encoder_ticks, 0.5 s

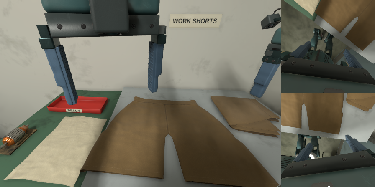R joints 24 123 6 110 -48 107 -159, 268 -399 1128, 0 0 -100, 0 -100 0, 110. L joints 143 8 -91 87 -38 98 -97, 286 -39 1169, 0 0 -100, 0 -100 0, 110. Torso joints 298. Base. Head -17 29. Camera 116 -27 1252, 84 -25 -49, -29 -96 0
2321,3447,2121,3303,1497,3263,243,110,3672,2141,1015,3043,1618,3162,944,110,298,0,0,2048,1855,2379

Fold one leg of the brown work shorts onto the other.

2324,3446,2120,3304,1497,3263,243,110,3673,2140,1016,3043,1619,3162,945,110,298,37,-62,2075,1855,2379
